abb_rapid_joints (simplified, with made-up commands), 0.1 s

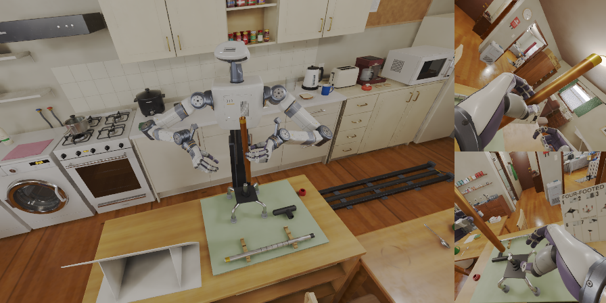R joints 22 65 -29 135 57 -41 81, 460 -129 291, 5 82 -58, 100 -6 0, 40, tips 15 19 125, 24 74 125, 7 74 125, -10 41 66, -21 39 59. L joints 33 46 -45 131 6 -29 136, 503 23 390, 20 -98 1, -98 -20 -7, 18, tips 17 -31 126, 21 -65 124, 3 -63 122, -10 -40 66, -22 -40 59. Torso joints 822. Base. Camera 1212 -19 927, -80 -5 -59, -1 100 -8
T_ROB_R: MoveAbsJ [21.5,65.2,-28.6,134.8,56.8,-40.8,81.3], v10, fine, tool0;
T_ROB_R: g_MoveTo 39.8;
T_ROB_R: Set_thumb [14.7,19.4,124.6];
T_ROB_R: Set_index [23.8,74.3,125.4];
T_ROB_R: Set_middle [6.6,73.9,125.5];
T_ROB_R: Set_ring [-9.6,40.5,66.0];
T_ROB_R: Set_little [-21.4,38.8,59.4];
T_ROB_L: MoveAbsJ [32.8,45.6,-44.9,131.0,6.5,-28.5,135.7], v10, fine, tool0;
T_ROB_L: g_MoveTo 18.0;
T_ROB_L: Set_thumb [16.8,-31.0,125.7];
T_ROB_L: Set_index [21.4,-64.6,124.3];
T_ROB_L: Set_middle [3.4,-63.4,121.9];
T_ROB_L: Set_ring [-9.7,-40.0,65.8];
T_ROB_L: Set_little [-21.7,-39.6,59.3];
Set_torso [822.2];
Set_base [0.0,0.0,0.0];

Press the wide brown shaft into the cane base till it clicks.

T_ROB_R: MoveAbsJ [21.6,65.1,-28.7,134.8,56.7,-40.9,81.3], v10, fine, tool0;
T_ROB_R: g_MoveTo 40.1;
T_ROB_R: Set_thumb [14.7,19.7,124.6];
T_ROB_R: Set_index [24.1,73.9,125.3];
T_ROB_R: Set_middle [6.6,74.1,125.5];
T_ROB_R: Set_ring [-9.7,40.5,65.7];
T_ROB_R: Set_little [-21.4,39.2,59.0];
T_ROB_L: MoveAbsJ [26.5,42.8,-42.7,132.1,1.3,-26.6,135.9], v300, fine, tool0;
T_ROB_L: g_MoveTo 3.4;
T_ROB_L: Set_thumb [19.5,-66.1,111.0];
T_ROB_L: Set_index [20.6,-48.6,118.5];
T_ROB_L: Set_middle [4.9,-49.8,115.0];
T_ROB_L: Set_ring [-9.7,-40.1,66.0];
T_ROB_L: Set_little [-21.6,-39.6,59.3];
Set_base [-0.1,0.1,0.0];
